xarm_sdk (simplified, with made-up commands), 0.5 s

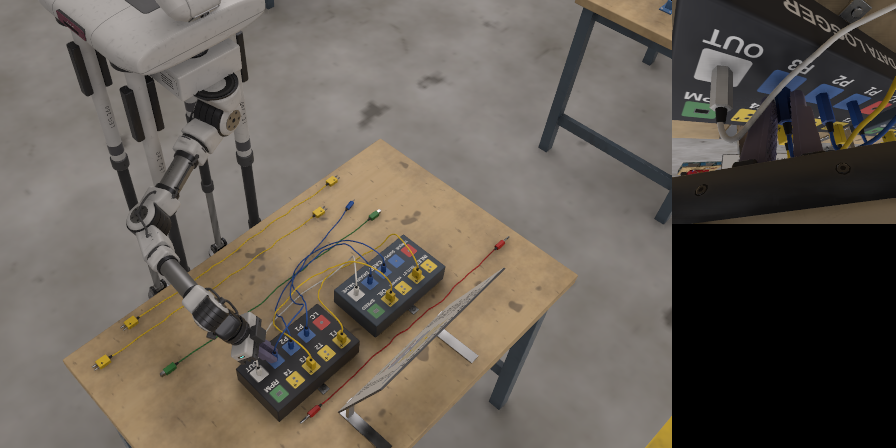R 793 -306 89, 40 41 -82, -70 71 1, 13. Base. Camera 1511 -815 1649, -45 45 -77, 70 71 1
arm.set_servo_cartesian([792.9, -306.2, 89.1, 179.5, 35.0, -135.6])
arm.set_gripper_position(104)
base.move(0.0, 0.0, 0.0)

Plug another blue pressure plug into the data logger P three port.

arm.set_servo_cartesian([792.8, -306.7, 78.1, 179.5, 34.5, -135.7])
arm.set_gripper_position(0)
